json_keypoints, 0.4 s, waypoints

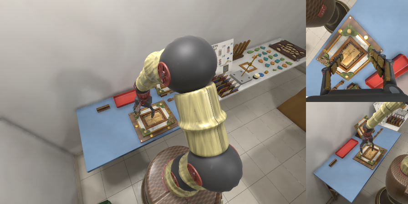R 452 -33 135, 1 0 -100, 76 65 1, 96. Base. Camera 38 154 899, 50 -30 -81, -52 -86 0
{"arm": {"points": [450.6, -33.0, 255.4, 408.0, -70.7, 134.9, 495.6, 5.1, 135.9]}, "base": [0.0, 0.0, 0.000]}

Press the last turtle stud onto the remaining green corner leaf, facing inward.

{"arm": {"points": [393.2, -54.7, 306.2, 335.3, -104.2, 186.3, 449.9, -4.6, 186.0]}, "base": [0.0, -0.2, 0.000]}
